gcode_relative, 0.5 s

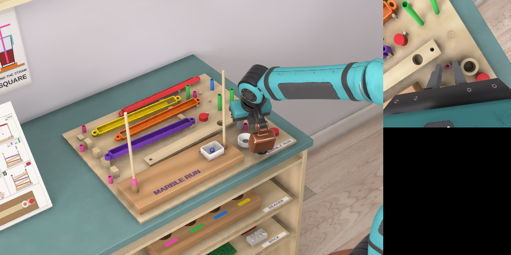R 566 11 33, 37 -17 -91, -41 -91 0, 27. Camera -530 1051 1209, 63 -48 -62, -63 -77 -4

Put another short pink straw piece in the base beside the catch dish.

G91 G1 X0.2 Y-0.2 Z0.1 A0.0 B0.0 C0.6 S4.9
